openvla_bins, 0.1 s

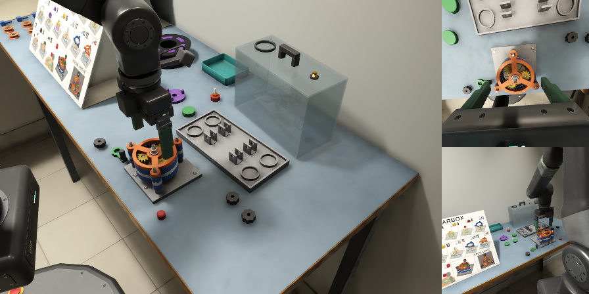R -132 -19 699, 1 74 68, 63 53 -58, 100. Base. Camera 567, -1 -73 -68

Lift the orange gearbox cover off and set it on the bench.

128 132 131 128 128 128 231 128 128 128
